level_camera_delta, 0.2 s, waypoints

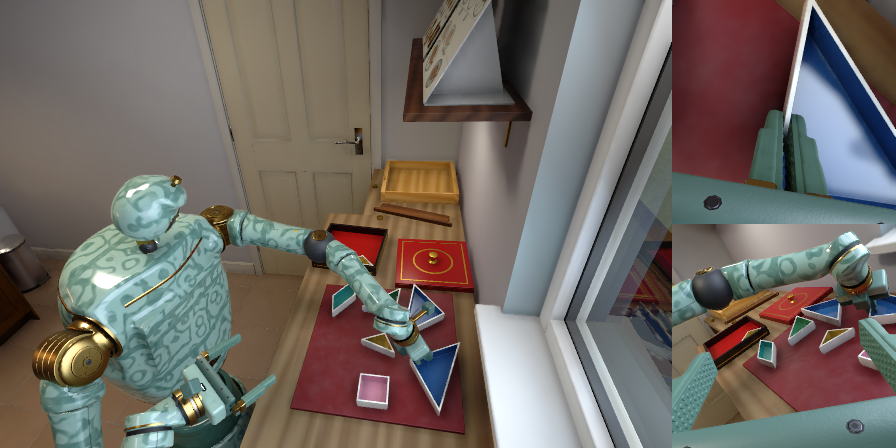R -218 645 483, 71 7 70, 68 20 -70, 110. L 182 862 637, 48 87 14, 30 -1 -95, 4. Base. Camera 903, -4 56 83, 100 7 0

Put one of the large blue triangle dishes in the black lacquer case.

R500500500500500500500 L497469510500499500496 B500500500
